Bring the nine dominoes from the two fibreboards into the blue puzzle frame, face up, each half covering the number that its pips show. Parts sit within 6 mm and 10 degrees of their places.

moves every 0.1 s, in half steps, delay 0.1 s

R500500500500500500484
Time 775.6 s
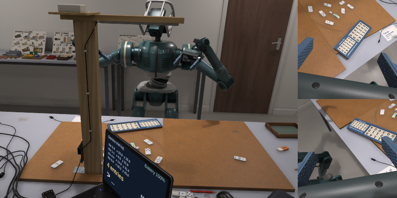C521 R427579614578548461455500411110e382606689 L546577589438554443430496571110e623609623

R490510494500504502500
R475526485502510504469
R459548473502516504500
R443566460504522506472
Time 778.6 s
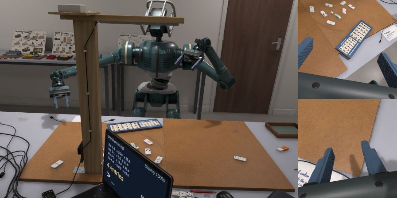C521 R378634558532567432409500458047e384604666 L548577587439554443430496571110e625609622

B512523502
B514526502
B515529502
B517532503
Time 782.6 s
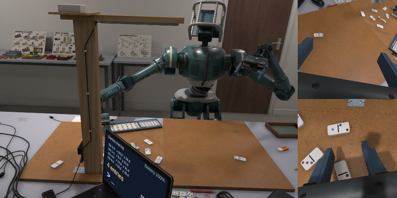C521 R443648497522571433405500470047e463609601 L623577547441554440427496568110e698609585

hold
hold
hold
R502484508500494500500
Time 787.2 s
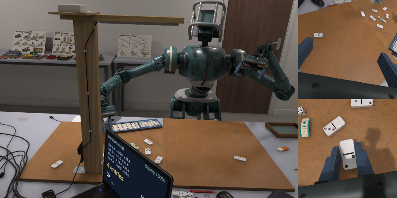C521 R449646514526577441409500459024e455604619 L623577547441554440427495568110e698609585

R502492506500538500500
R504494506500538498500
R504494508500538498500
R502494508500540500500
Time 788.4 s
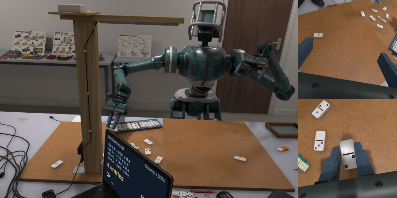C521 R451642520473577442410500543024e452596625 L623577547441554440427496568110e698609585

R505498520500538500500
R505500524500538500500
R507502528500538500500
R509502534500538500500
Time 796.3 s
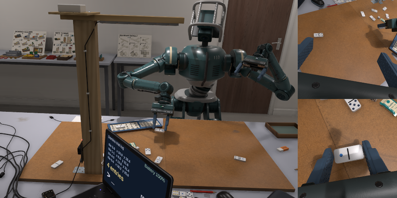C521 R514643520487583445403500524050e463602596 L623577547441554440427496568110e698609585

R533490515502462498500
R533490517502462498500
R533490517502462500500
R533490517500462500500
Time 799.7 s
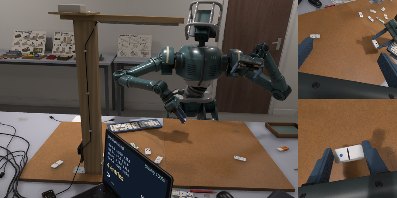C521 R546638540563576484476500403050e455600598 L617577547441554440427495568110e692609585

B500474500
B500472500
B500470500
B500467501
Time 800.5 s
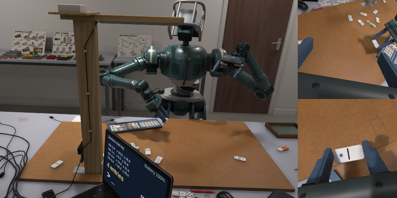C521 R521638541563576484476500403050e430600598 L591577548441554440427496568110e666609586

B500461500
B500460500
B500460501
B500460501
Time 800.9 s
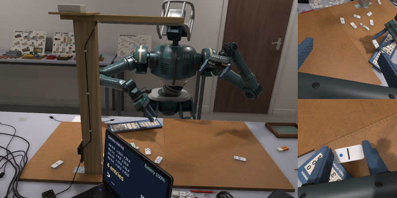C521 R502638541563576485476500403050e409600599 L572577549441554440427495568110e645609586

B500462500
B500463500
B500464500
B500466500
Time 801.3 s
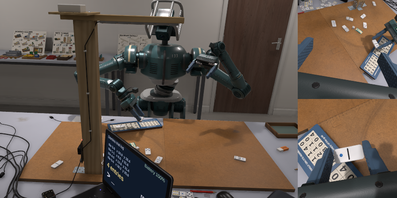C521 R488638542563576485476500403050e396600599 L558577549441554440427495568110e633609587

B500467500
B500469500
B500472500
B500474500
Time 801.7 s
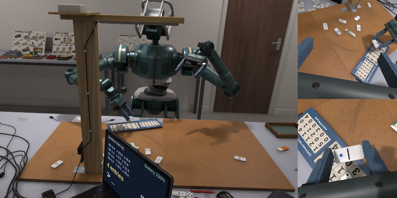C521 R473638542563576485476500403050e382600599 L543577549441554440427496568110e619609587

B500477501
B500480500
B500483500
B500486500
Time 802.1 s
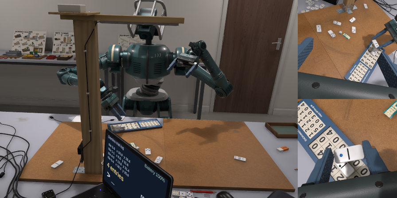C521 R463638542563576485476500403050e372600600 L533577550441554440427496568110e609609588

B500490500
B500494500
B500497500
hold
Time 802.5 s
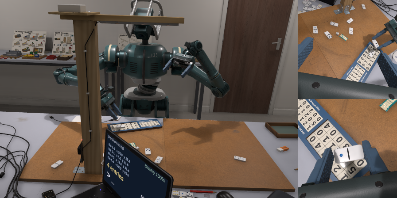C521 R458638542563576485476500403050e367600600 L528577550441554440427496568110e604609588

hold
R506492504500494500500
R512488508500486500500
R520494511500478500500
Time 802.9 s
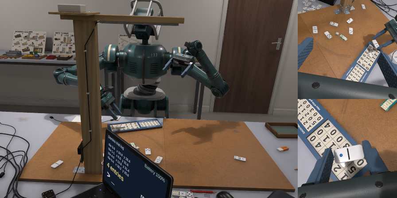C521 R459637543563576487479500402050e368600598 L528577550441554440427496568110e604609588

R529504515500472500500
R531514517500468500500
R531520517500468500500
R531526517500468500500
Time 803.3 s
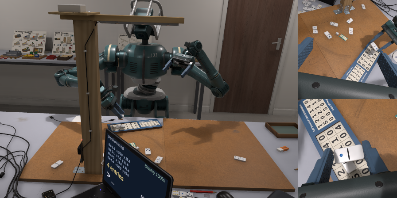C521 R464638546565576498498500400050e371602594 L528577550441554440427496568110e604609588

R531530517500468500500
R529534517500470500500
R525538515500474500500
R518534511500482500500
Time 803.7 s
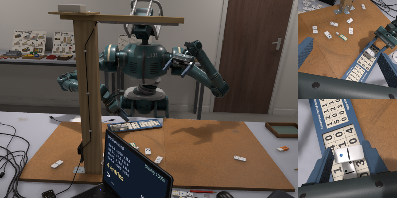C521 R471644549563576514521500402050e377607588 L528577550441554440427496568110e604609588

R510528508500488500500
R504514502
hold
R500500500
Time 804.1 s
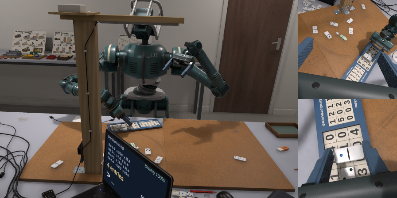C521 R473650551562576520531500405050e381610586 L528577550441554440427496568110e604609588

hold
R498500500
R496504494
R492506492
R494506494
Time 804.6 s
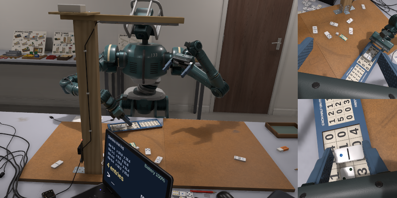C521 R473650550562576520530500405050e381610586 L528577550441554440427496568110e604609588

R496506496
R500508500
R500510500
R500508500
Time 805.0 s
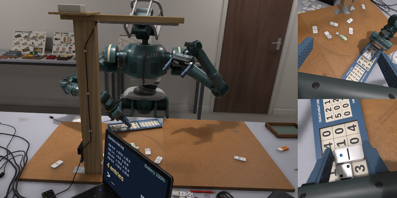C521 R472652550562576520530500405050e381610587 L528577550441554440427495568110e604609588

R500506500
R500506500
R498504498
R498502498
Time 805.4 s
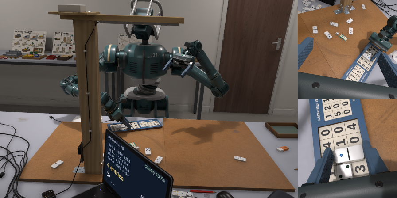C521 R472654550562576520530500405050e381611587 L528577550441554440427496568110e604609588

hold
R500502500
hold
hold
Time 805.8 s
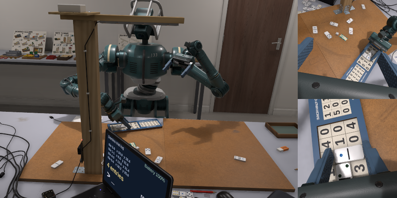C521 R472654549562576520530500405050e381611587 L528577550441554440427496568110e604609588

hold
R500500500500500500514
R500500500500500500506
hold
hold
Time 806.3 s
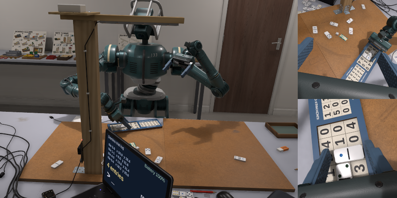C521 R472654549562576520530500405056e381611587 L528577550441554440427496568110e604609588

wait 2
R500490500
R500480496500502500500
R501468480500508498500
R507462462500518496490
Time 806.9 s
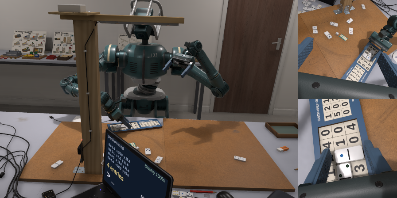C521 R472652549562576519530500405056e381610587 L528577550441554440427496568110e604609588

R510464442502526494500
R512472428502532494500
R511478422502534494500
R511484424500534494500
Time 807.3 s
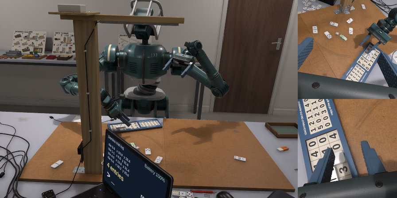C521 R474644535568573507509500400046e383608583 L528577550441554440427496568110e604609588

R511488422498536492500
R513492422498536492500
R511496422500534494500
R511498422498534494500
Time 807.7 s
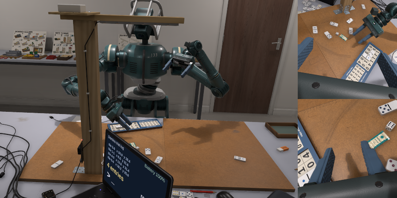C521 R476642521571570491487500401046e386609581 L528577550441554440427496568110e604609588

R511500422498536494500
R511502422498536492500e523498481
R511506422496534494500
R509508422496536494500
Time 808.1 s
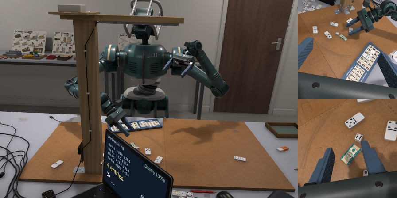C521 R478642504569566472462501407046e392609576 L528577550441554440427496568110e604609588

R510512426496536494500
R509516424496536494500
R512522426496534496500
R510528434496530496500
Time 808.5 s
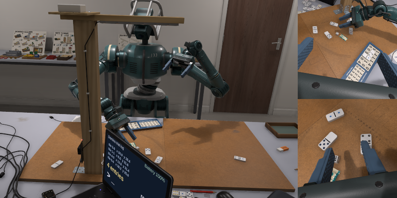C521 R480644487562563453439501420046e399610572 L528577550441554440427496568110e604609588

R506530454496520498500
R503528474496512498500
R500516490
R500508498500502500500
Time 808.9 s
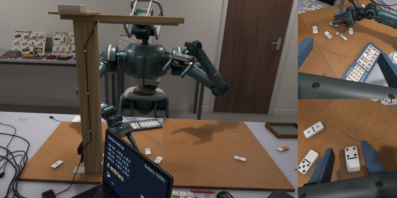C521 R481650477555560442428500431046e407612569 L528577550441554440427496568110e604609588

hold
hold
R498516502500500500493
R496528502500500500487
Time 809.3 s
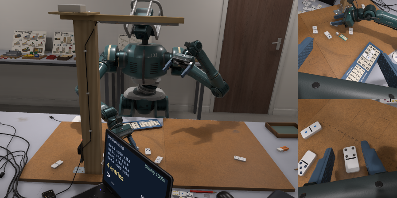C521 R482651476555560442427500432046e408613569 L528577550441554440427496568110e604609588

R496526500
R500512498
R500506500
hold
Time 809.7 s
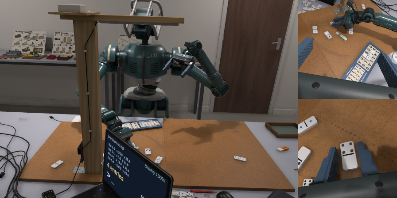C521 R481655476555560442427500432033e409615570 L528577550441554440427495568110e604609588

hold
R500500500500500500488
hold
hold
